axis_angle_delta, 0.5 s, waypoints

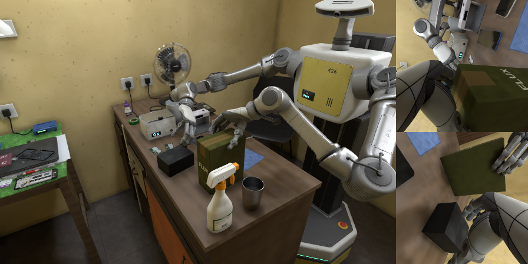R 697 -234 97, 63 4 -78, -4 100 2, 86, tips 10 1 135, 23 103 134, 6 103 134, -11 104 131. L 628 -15 181, 66 0 -76, 0 100 0, 78, tips 9 8 132, 25 -86 136, 7 -87 136, -10 -86 132. Camera 1051 578 632, -42 -76 -50, -87 50 -3

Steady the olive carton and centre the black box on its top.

right position: 1.4 5.0 2.0; rotation: -0.18 -0.01 0.98 7.4; gripper: 10.4; thumb: -0.3 -2.2 -0.9; index: 0.2 2.1 -0.6; middle: 0.0 2.1 -0.5; ring: 0.0 2.1 -0.6
left position: -0.1 0.2 0.0; gripper: 6.3; thumb: -0.7 -0.8 0.0; index: -0.1 1.3 -0.2; middle: 0.0 0.7 -0.2; ring: 0.0 0.4 0.0
